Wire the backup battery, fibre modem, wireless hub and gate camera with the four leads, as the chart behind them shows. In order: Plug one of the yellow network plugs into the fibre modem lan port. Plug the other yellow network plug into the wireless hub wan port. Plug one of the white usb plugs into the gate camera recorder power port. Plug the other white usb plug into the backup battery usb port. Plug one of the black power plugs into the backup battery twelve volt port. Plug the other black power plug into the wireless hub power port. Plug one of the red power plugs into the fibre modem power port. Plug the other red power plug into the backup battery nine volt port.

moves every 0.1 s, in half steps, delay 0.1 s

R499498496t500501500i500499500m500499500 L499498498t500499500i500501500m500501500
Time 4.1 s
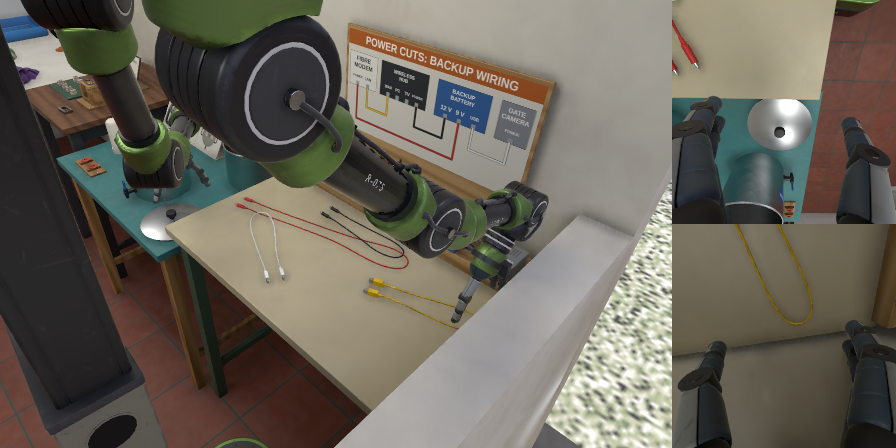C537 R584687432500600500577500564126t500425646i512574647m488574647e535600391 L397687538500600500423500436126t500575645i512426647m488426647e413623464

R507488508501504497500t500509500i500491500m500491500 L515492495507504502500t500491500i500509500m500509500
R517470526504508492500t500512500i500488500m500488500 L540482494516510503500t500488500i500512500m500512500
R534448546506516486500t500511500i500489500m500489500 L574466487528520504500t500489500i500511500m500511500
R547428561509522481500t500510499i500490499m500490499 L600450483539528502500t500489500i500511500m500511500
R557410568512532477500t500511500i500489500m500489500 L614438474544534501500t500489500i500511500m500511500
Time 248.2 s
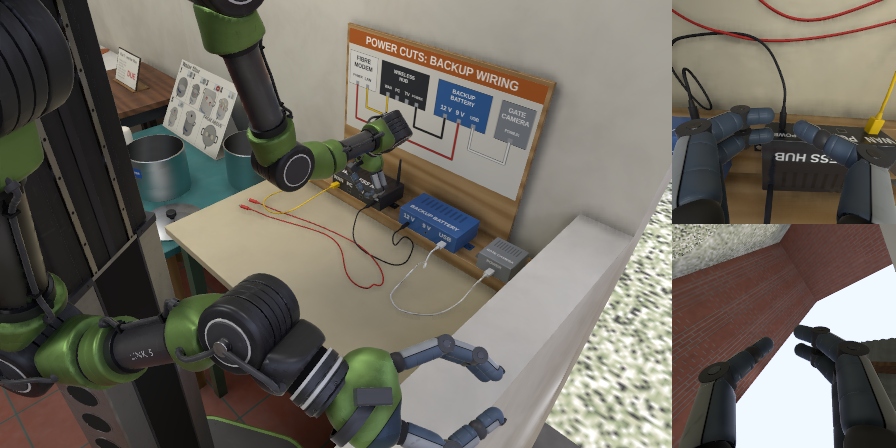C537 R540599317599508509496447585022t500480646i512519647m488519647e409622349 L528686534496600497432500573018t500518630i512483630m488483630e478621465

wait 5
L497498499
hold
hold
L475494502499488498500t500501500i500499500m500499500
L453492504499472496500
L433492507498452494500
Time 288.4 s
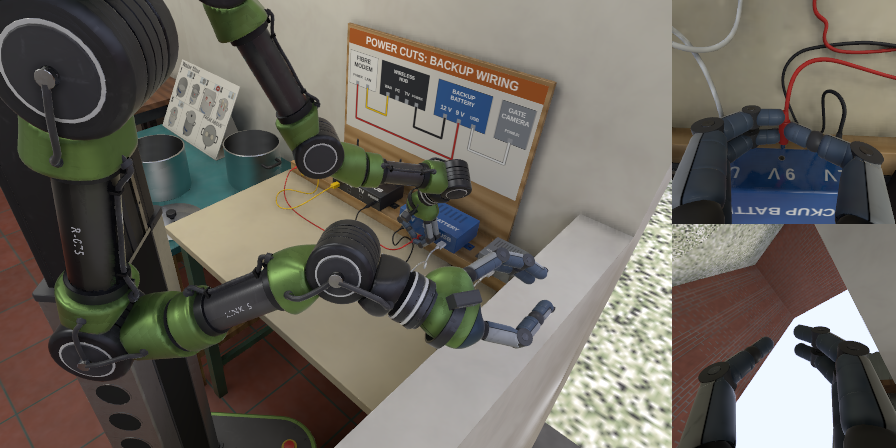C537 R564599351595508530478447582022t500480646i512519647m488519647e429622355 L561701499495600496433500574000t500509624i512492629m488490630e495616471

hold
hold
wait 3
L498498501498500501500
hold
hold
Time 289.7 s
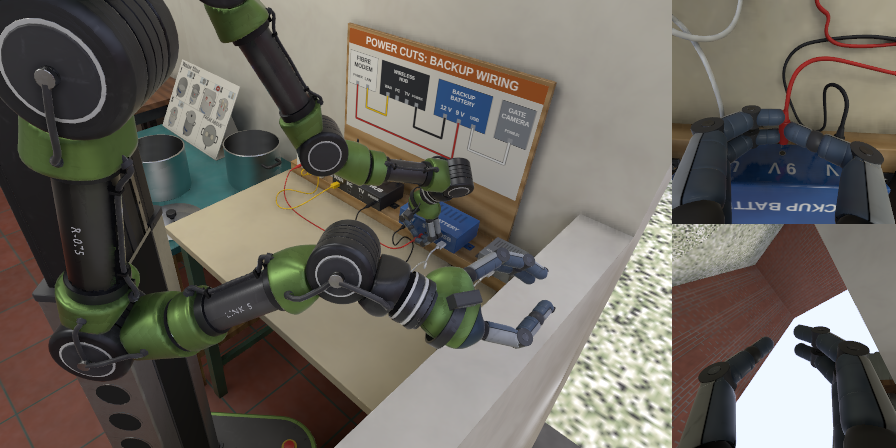C537 R564599351595508530478447582022t500480646i512519647m488519647e429622355 L562700500495600495432500574000t500509624i512492629m488490630e498615472

L504498507
L504498507
L504498505
L504498505
L504498505
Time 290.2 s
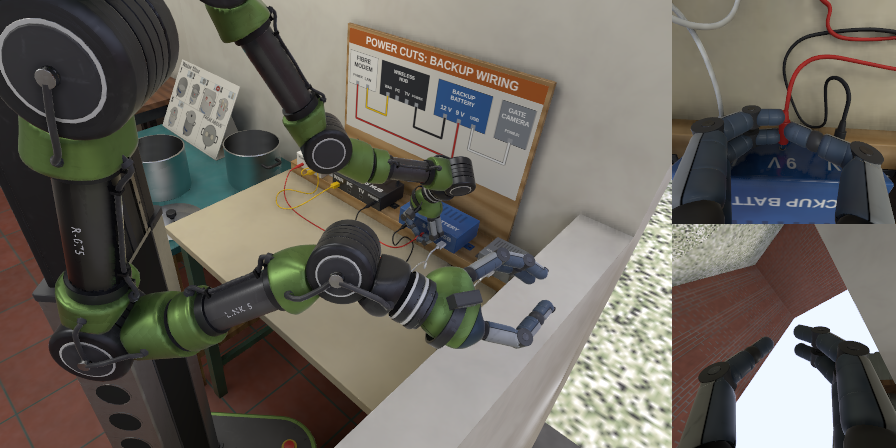C537 R564599351595508530478447582022t500480646i512519647m488519647e429622355 L563700501495600495432500574000t500509624i512492629m488490630e499614473

L504498505
hold
hold
hold
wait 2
L504498505501500497500
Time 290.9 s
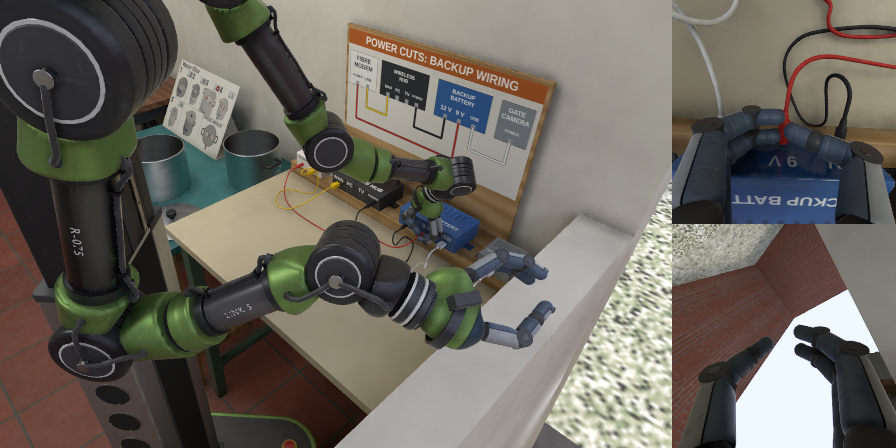C537 R564599351595508530478447582022t500480646i512519647m488519647e429622355 L563700501495600495432500573000t500509624i512492629m488490630e500614473

L507498508
L509498510
L512498513501500497500
L513498515
L516496516
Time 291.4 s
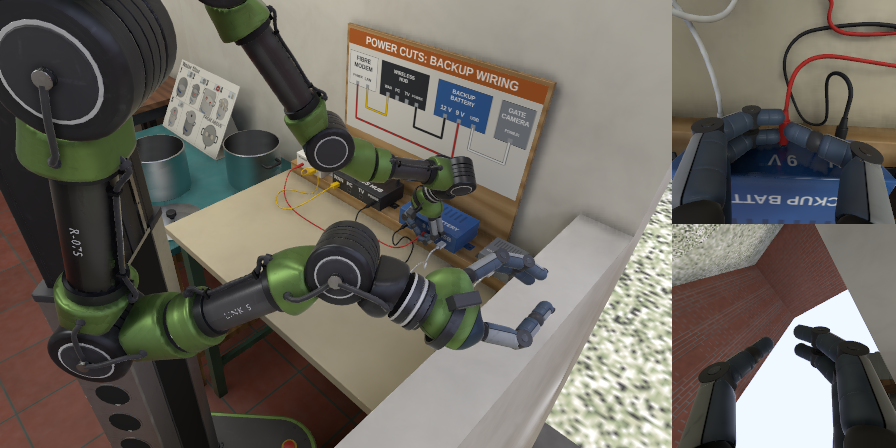C537 R564599351595507530478447582022t500480646i512519647m488519647e429622355 L564701502495600495432500574000t500509624i512492630m488490630e501613473

L516496518503500497500
L519496519
hold
hold
hold
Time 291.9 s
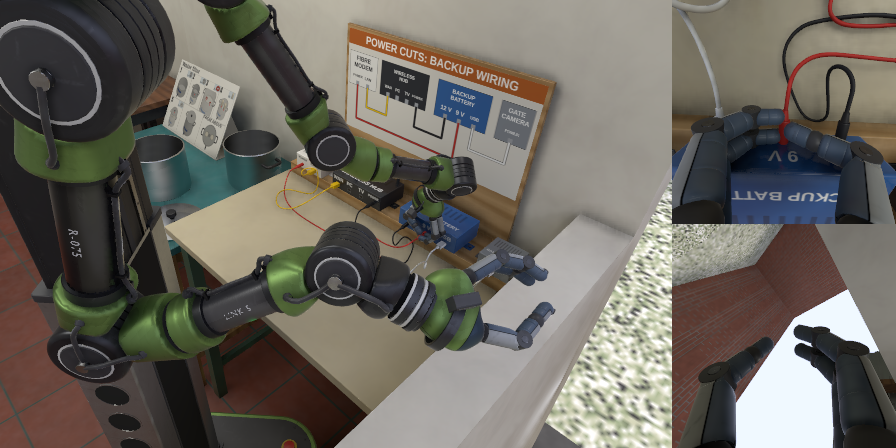C537 R563599350595507530478447582022t500480646i512519647m488519647e429622355 L565701503496600497433500574001t500509624i512492630m488490630e501613474

hold
L507496508498498501500
L503496503
L500496500496498501500
L497496497497496503500
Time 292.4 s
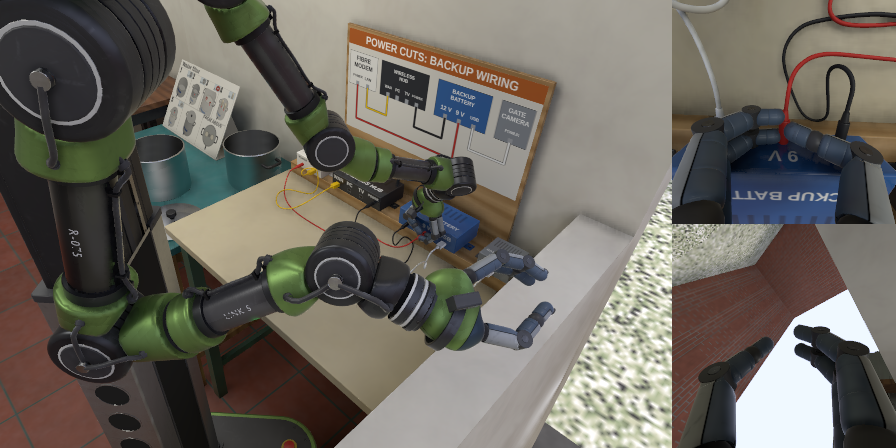C537 R564599351595508530478447582022t500480646i512519647m488519647e429622355 L565701503496600497433500575001t500509624i512492630m488490630e500613473

L495496497
L495496497
L495496497t500481485i500518487m500520486
hold
L497496499498498501500
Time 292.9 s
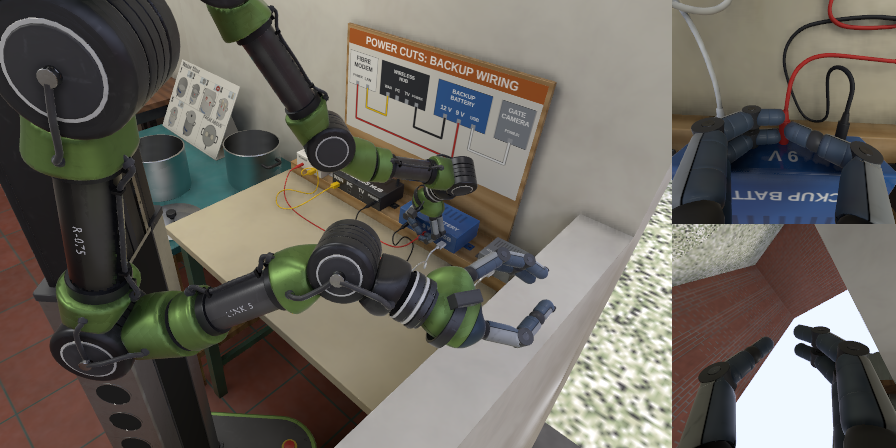C537 R564599352595508530478447582022t500480646i512519647m488519647e429622355 L565700502495600496433500574000t500509624i512492629m488491630e500613473

L498496501
hold
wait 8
Lt500483487i500517489m500518488
Lt500491495i500508494m500509493
Lt500503503i500496500m500498499
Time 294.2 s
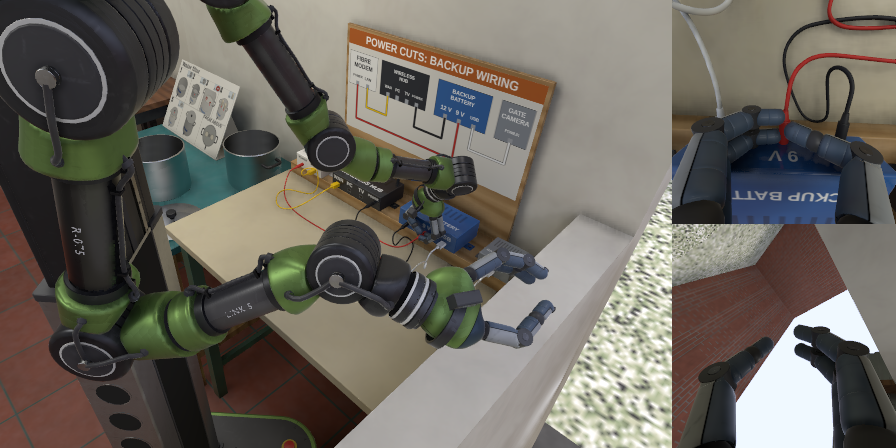C537 R564599351595508530478447582022t500480646i512519647m488519647e429622355 L565700502495600496433500574001t500509625i512492629m488491630e500613473

Lt500509505i500491501m500493500
L500498500t500510505i500490501m500492500
Lt500510504m500492501
Lt500503501i500497500
Lm500496500
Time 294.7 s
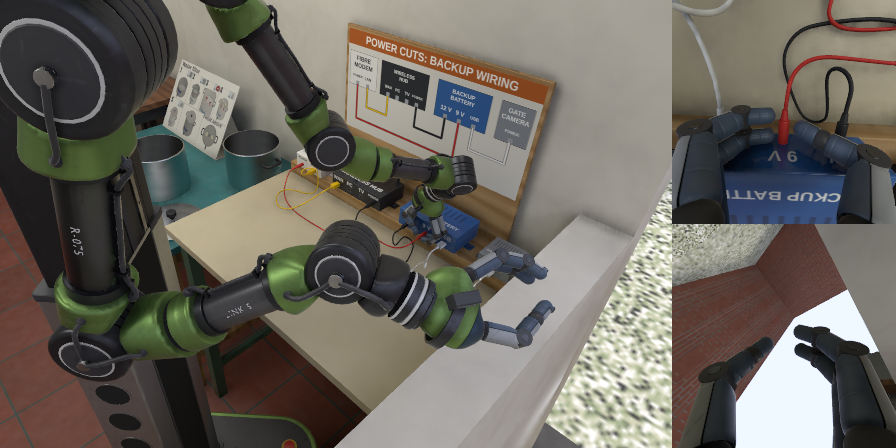C537 R564599351595508530478447582022t500480646i512519647m488519647e429622355 L564700502495600495433500574020t500520630i512482630m488482631e501613474

Lm500497500
L500496500m500498500
L500492500
L501486502m500500501
L500480500
L496472499m500502500
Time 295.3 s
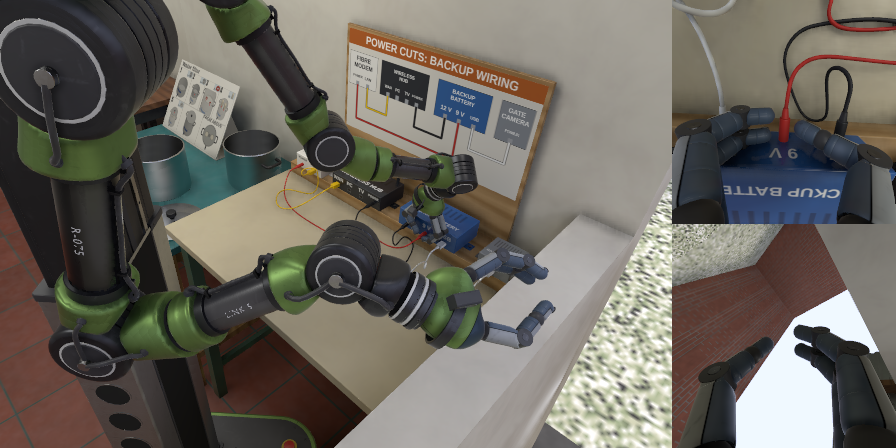C537 R564599351595508530478447582022t500480646i512519647m488519647e429622355 L565699502495600495433500574020t500519630i512483630m488480631e500613473

L492460494
L484446488
L480442483m500502500
L479446481
L479452479501502497500t500508500i500492501m500493500
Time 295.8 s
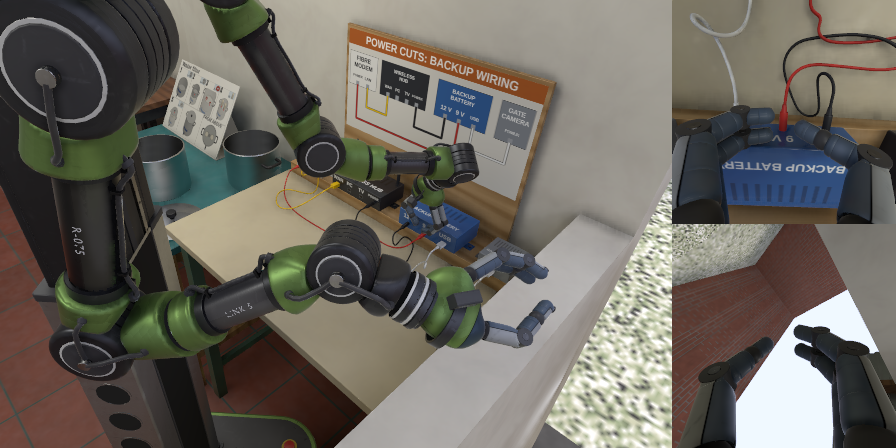C537 R564599351595508530478447582022t500480646i512519647m488519647e429622355 L563689500496600495432500574019t500519630i512483630m488483631e494616472

L472456471504506492500t500516502i500484503m500484502
L461454462507510487500t500523513i500477514m500476513
L449446453505512482500t500523515i500480514m500479514
L439436446503514476500i500487510
L433430441498516473500t500508505i500492505m500492505
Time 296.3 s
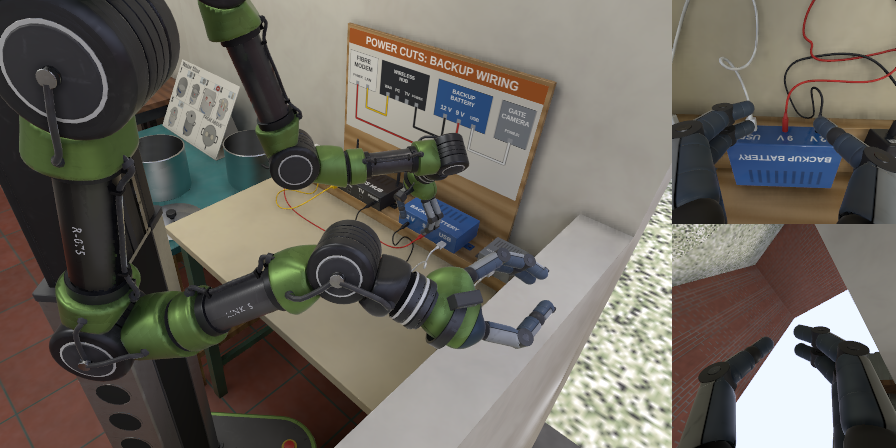C537 R564599351595508530478447582022t500480646i512519647m488519647e429622355 L555679493505600499437504578072t500546644i512457644m488457644e478622467

L430426438495518470500i500495502
L429422436494518466500
L433426441495516466500
L444438451497512471500
L460456467500508479500
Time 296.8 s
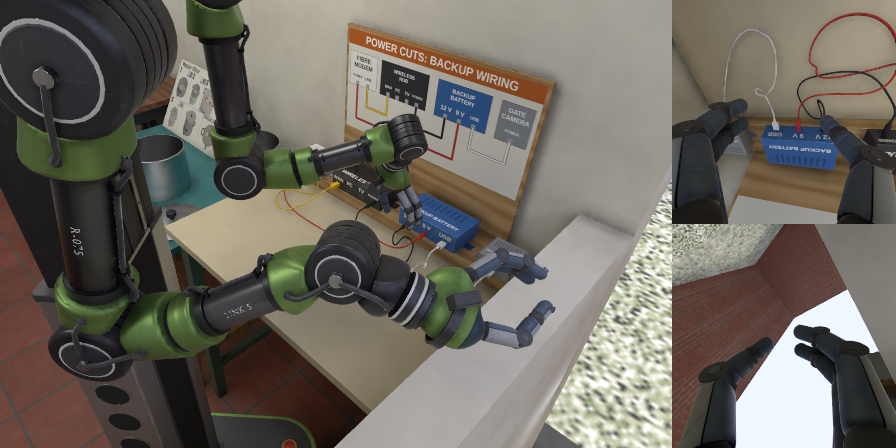C537 R564599351595507530478447582022t500480646i512519647m488519647e429622355 L542664481526596495449519584079t500549645i512453646m488453647e452624463

L477474482
hold
hold
L497500499
L497500499
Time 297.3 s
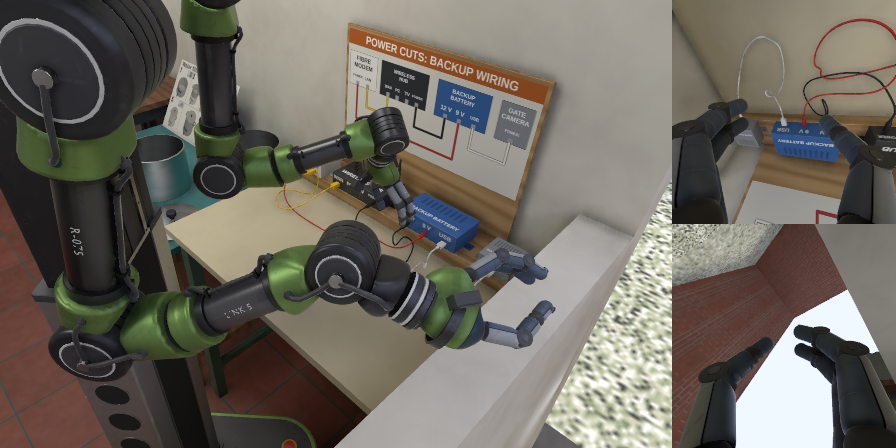C537 R564599351595508530478447582022t500480646i512519647m488519647e429622355 L540661478531595494452521585079t500549645i512453646m488453647e447624463

hold
hold
hold
hold
hold
